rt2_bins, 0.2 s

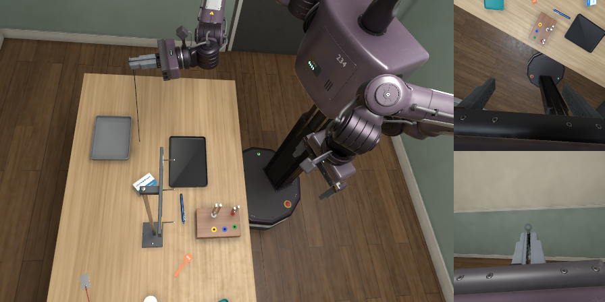R 630 -231 598, 96 -26 -11, -27 -96 0, 4. L 360 261 638, 0 0 -100, 0 -100 0, 110. Base. Camera 768 369 1298, -33 -33 -89, -88 45 16

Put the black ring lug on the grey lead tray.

0 136 92 126 128 130 131 255 128 127 128 128 128 128 0 128 128 128
